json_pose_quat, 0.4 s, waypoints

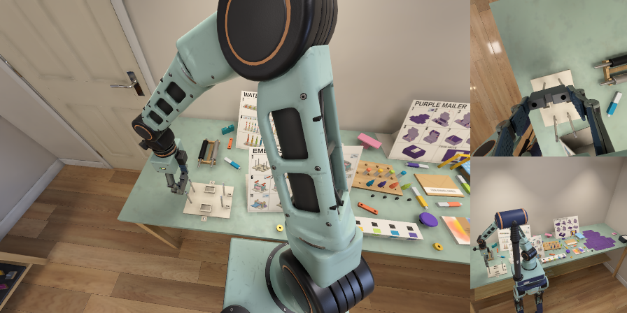R 290 376 186, 0 0 -100, 100 -1 0, 75. Base. Head 6 53. Camera -6 143 756, 60 6 -80, 11 -99 0
{"arm": {"position": [0.290, 0.376, 0.186], "rotation": [0.000, -0.712, -0.702, -0.003], "gripper": 0.075}, "base": [0.000, 0.000, 0.000], "head": [0.106, 0.926]}

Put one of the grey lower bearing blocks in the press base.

{"arm": {"position": [0.297, 0.370, 0.182], "rotation": [-0.006, -0.712, -0.702, 0.002], "gripper": 0.067}}
